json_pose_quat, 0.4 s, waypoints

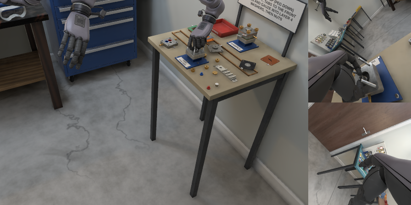R 339 -368 261, -13 -48 -87, 90 -42 10, 96, tips 15 -12 123, 26 105 124, 5 106 125, -16 106 122, -40 102 103. L 390 251 57, 17 -9 -98, 4 100 -8, 3, tips 15 -33 109, 22 -58 110, 5 -45 62, -12 -43 56, -28 -40 51. Base. Camera 1108 -761 797, -52 53 -66, 70 72 3
{"right": {"position": [0.339, -0.368, 0.261], "rotation": [0.176, 0.820, 0.511, -0.188], "gripper": 0.096, "thumb": [0.015, -0.012, 0.123], "index": [0.026, 0.105, 0.124], "middle": [0.005, 0.106, 0.125], "ring": [-0.016, 0.106, 0.122], "little": [-0.040, 0.102, 0.103]}, "left": {"position": [0.390, 0.251, 0.057], "rotation": [0.087, 0.014, 0.995, -0.043], "gripper": 0.003, "thumb": [0.015, -0.033, 0.109], "index": [0.022, -0.058, 0.110], "middle": [0.005, -0.045, 0.062], "ring": [-0.012, -0.043, 0.056], "little": [-0.028, -0.040, 0.051]}, "base": [0.000, 0.000, 0.000]}

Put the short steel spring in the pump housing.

{"right": {"position": [0.339, -0.368, 0.262]}, "left": {"position": [0.388, 0.251, 0.056], "rotation": [0.087, 0.014, 0.995, -0.042], "gripper": 0.000, "thumb": [0.018, -0.044, 0.103], "index": [0.021, -0.048, 0.104], "little": [-0.028, -0.041, 0.051]}}
